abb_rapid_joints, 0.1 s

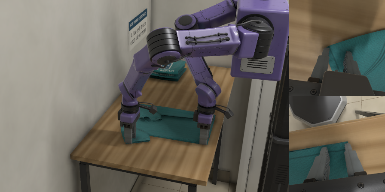R joints 73 -17 59 94 -87 -78 145, 199 137 14, -1 -1 -100, 7 100 -1, 32. L joints 96 31 41 93 -73 -51 67, 479 199 15, 0 0 -100, -7 -100 0, 31. Torso joints 845. Base. Camera 144 1452 842, 20 -87 -45, -97 -22 1
T_ROB_R: MoveAbsJ [73.4,-17.0,58.6,93.9,-86.8,-77.9,145.4], vmax, fine, tool0;
T_ROB_R: g_MoveTo 31.8;
T_ROB_L: MoveAbsJ [95.6,31.2,40.9,92.6,-72.6,-50.8,66.7], vmax, fine, tool0;
T_ROB_L: g_MoveTo 31.4;
Set_torso [844.8];
Set_base [0.0,0.0,0.0];

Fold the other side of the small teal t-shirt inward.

T_ROB_R: MoveAbsJ [73.5,-16.6,58.3,94.3,-87.2,-77.6,145.6], vmax, fine, tool0;
T_ROB_R: g_MoveTo 27.2;
T_ROB_L: MoveAbsJ [95.2,30.6,40.9,92.3,-72.7,-50.5,67.0], vmax, fine, tool0;
T_ROB_L: g_MoveTo 27.3;
Set_base [-0.1,0.0,0.0];
